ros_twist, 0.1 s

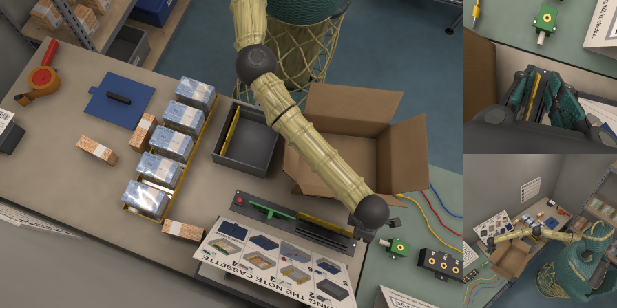R 792 468 135, 0 27 -96, 100 1 1, 28. Base. Camera 1053 153 1207, -31 -14 -94, -37 93 -2

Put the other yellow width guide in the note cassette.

twist: {linear: {x: 0.008, y: -0.031, z: -0.084}, angular: {x: 0.00, y: 0.00, z: 0.00}}
gripper: {position: 0.028}
cmd_vel: {linear: {x: 0.000, y: 0.000}, angular: {z: 0.00}}
